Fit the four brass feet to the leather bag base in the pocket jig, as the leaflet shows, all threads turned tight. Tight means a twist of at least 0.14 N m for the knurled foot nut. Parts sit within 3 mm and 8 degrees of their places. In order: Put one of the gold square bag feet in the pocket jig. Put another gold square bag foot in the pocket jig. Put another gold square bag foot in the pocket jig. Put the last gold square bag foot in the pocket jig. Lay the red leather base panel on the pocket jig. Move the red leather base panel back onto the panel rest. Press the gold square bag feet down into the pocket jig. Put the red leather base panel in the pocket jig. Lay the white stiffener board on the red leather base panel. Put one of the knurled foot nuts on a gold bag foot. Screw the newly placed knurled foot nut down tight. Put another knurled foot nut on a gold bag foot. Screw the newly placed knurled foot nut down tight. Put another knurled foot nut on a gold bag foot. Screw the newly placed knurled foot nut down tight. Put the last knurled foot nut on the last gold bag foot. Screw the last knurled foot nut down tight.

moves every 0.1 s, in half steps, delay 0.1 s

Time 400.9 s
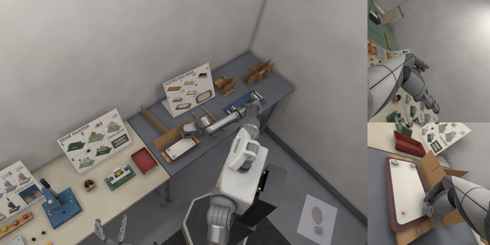C557 R525920494501600499401501510013t516535634i526564635m506564635r489546560e634855512 L433809321481483597598498519103t509510633i525388635m507387635r489387631e540855242

R500498500503612499500t500510497
R500498500503612499500t500510497e421616392
R500498500503612499500t500510497
R501498498503602499500t500511497e400576405
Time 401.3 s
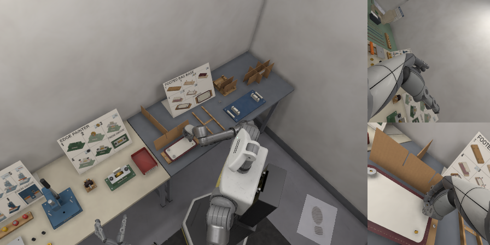C557 R525920495499600499448501585013t516535634i526564635m506564635r489546560e626883489 L433810321481483597598498519103t509510633i525388635m507387635r489387631e540856243

R503498499503562497500t500511497
R503498499503524497500t500510497
Rt500510497
R502498501t499508498
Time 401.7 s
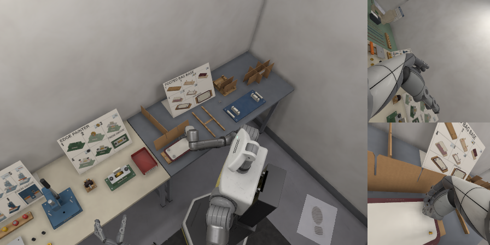C557 R525920495499600500492500600013t516535634i526564635m506564635r489546560e612893476 L432810321481482597598498519103t509510633i525388635m507387635r489387631e540855243

Rt499507498i499497499m500497499
R502498501500502500500t500504499i499498499m500498499
R502498501500504500500t500501500i500499500m500499500
R501498503500486500500t500499500i500501500m500500499
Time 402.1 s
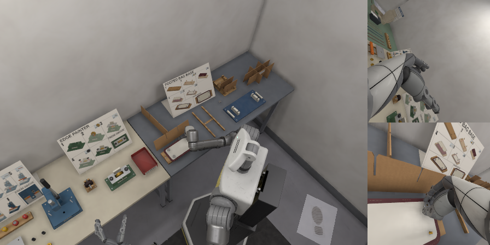C557 R525920495500600500494500600014t516535634i526565635m506564635r489546560e612894476 L433810321481482597598498519103t509510633i525388635m507387635r489387631e540855243

R501498503500440500500m500501500
R504498501500404500500i500501500e590430593
R506498502499390502500t500500499i500502500m500502500
R504498501497388501500t500497500i500504500m500504500e582384609
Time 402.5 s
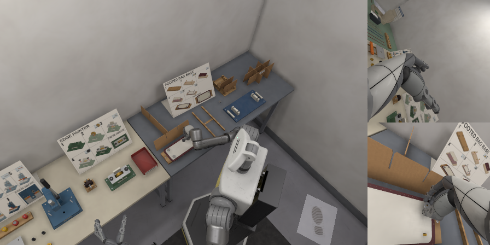C557 R525920495501600501458499591017t516533634i526565635m506566635r489546560e622886486 L432810321481482597598498519103t509510633i525388635m507387635r489387631e540855242

R503498499497388501500t500497500
R503498499497388503500
R503498499497386503500t500499500i500502500m500502500r500498505
R504496499496392501500
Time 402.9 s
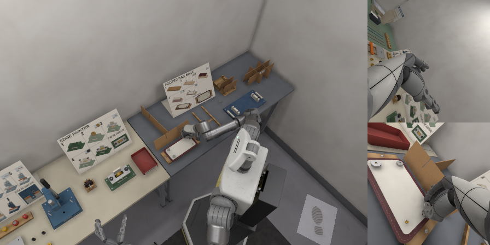C557 R525920494501600502405500531024t515530634i526569635m506570635r489546560e634861507 L433810321481482597598498519103t509510633i525388635m507387635r489387631e540856243

R503496503496404501500r500499507
R502496505496412501500r500499506
R502496505497420501500r500499505
R504494508497428501500r500499503
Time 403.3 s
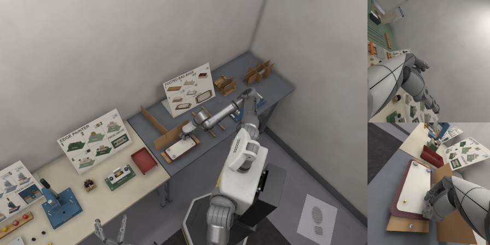C557 R525921494501600501409501459025t515530634i526571635m506571635r489544568e623831525 L433809321481483597598498519103t509510633i525388635m507387635r489387631e540856243

R502494505498432499500r500500502
R502496501499420497500e437496505
R501496496499402497500
R502494494497392497500
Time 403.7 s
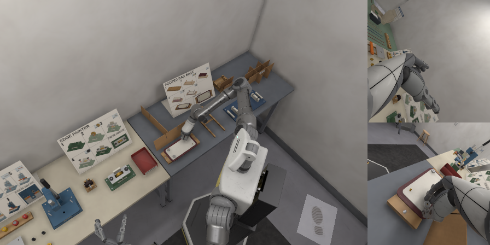C557 R526920496499600502443501418025t515530634i526571635m506571635r489543571e608819530 L433810321481482597598498519103t509510633i525388635m507387635r489387631e540856243

R499496496497388497500
R499498497499388497500
R498498499501386498500e407528482
R501498498503386497500
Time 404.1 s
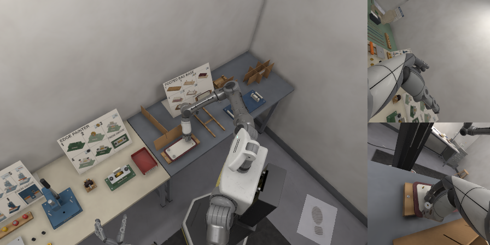C557 R526920495498600500519500402025t515530634i526571635m506571635r489544571e593827529 L433810321481483597598498519103t509510633i525388635m507387635r489387631e540856243

R501498498503388497500
R500498500501416496500
R500498500501460496500
R502498501
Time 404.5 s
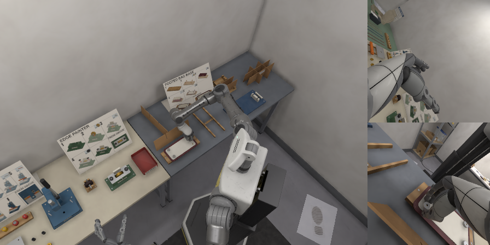C557 R525920495499600499581500441025t515530634i526571635m506571635r489544571e578831525 L432810321481482597598498519103t509510633i525388635m507387635r489387631e540855242

hold
hold
Rt501504500i500497500m501496500
Rt501505500i500496500m501495500
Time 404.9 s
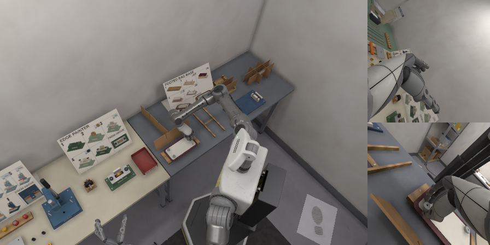C557 R525920495500600500584500445025t515530634i526571635m506571635r489544571e576831525 L433809321481483597598498519103t509510633i525388635m507387635r489387631e540855242

Ri500496500m500495500
Rt501504500i500496500m500495500
Rt500499500i500496500m500499500
Ri500495500
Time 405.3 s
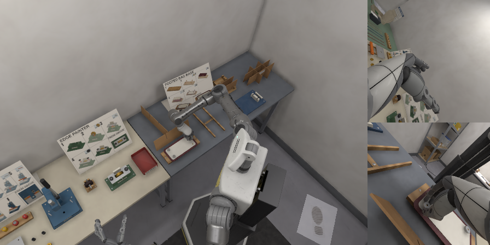C557 R525920495500600500584500445016t516534634i526566635m507566636r489544571e576831525 L433810321481482597598498519103t509510633i525388635m507387635r489387631e540855242

Rt500501500i500499500m500498499
Rt501506499i499499499m500496499r500500499
Rt501510498i499497499m499494498r500500497
Rt501509498
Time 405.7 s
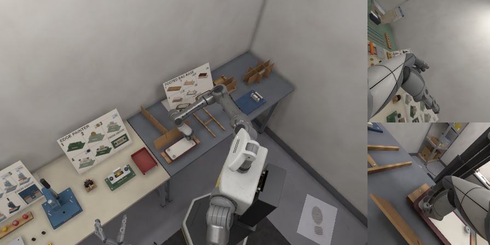C557 R525920495500600500584500445015t516533634i526564635m507565636r489544571e576831525 L433810321481483597598498519103t509510633i525388635m507387635r489387631e540855242

R503500499499528502500t501508498i499496499r500500497e511492506
R503500499499572502500t500508498r500500497
R504498501500600500500t500509497i499496498r500500497
R504498501500610500500t500510497i499495498r500500497
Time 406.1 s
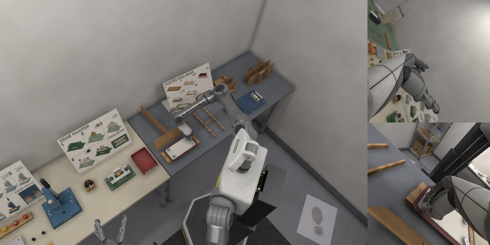C557 R525920495500600500568501427013t516535634i526564635m506564635r489544567e580830526 L432810321481482597598498519103t509510633i525388635m507387635r489387631e540856242

R502500501499612502500t500511497m500495498r500501497e583480517
R503498499499612504500t500511497r500501497
R503498499499612504500t500511497r500501497
R504500501499612502500t500511497e576462508
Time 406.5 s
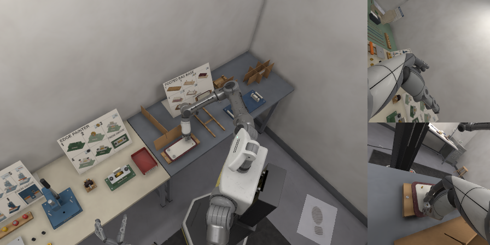C557 R525920495500600501495501400013t516535634i526564635m506564635r489544563e597825529 L433809321481483597598498519103t509510633i525388635m507387635r489387631e540855242

R503500503499602502500t500511497r500501498
R502500501499588504500t499510497i499494498e569496497
R501498496498576506500t499510497m500494498r500502499e584542485
R502500494499576504500t499510497
